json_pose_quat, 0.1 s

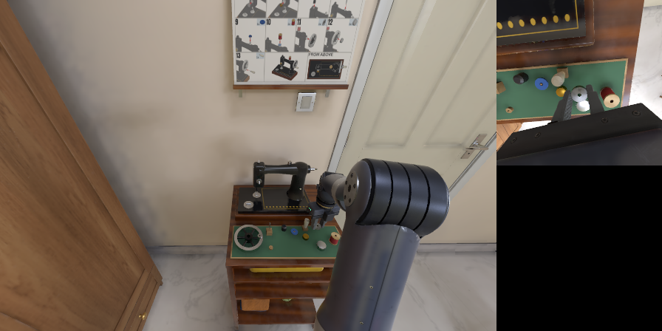R 482 -135 70, 0 0 -100, 21 -98 0, 29. Base. Head 0 32. Camera 31 153 644, 85 0 -53, 0 -100 0
{"arm": {"position": [0.482, -0.135, 0.070], "rotation": [0.001, 0.995, 0.104, 0.002], "gripper": 0.029}, "base": [0.000, 0.000, 0.000], "head": [0.001, 0.558]}

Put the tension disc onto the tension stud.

{"arm": {"position": [0.486, -0.119, 0.097], "rotation": [0.013, 0.997, 0.062, 0.047], "gripper": 0.019}}
